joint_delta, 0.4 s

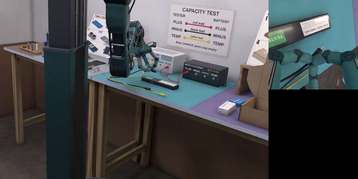R joints -87 13 118 -15 -101 144, 202 356 83, 52 -17 -83, 19 -93 31, 2, tips 0 -11 136, 6 3 133, -10 6 136. Torso joints 641. Base. Camera 354 -1216 512, -14 94 -32, 98 17 7

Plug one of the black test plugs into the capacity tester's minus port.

R507574391673550210498t500507496i495497497m509495494 B500500500
